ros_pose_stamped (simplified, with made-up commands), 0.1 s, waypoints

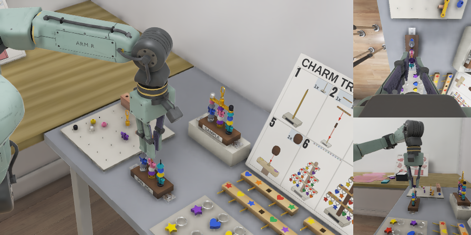R 615 -85 117, 0 0 -100, 97 -26 0, 15. Base. Camera -168 -657 935, 67 43 -61, 56 -83 2
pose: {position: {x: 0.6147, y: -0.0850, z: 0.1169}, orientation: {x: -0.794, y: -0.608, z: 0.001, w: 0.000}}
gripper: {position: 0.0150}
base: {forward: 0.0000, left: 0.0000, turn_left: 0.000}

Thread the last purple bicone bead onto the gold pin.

pose: {position: {x: 0.6145, y: -0.0850, z: 0.1128}, orientation: {x: -0.794, y: -0.608, z: 0.001, w: 0.000}}
gripper: {position: 0.0097}
base: {forward: -0.0002, left: 0.0000, turn_left: 0.000}
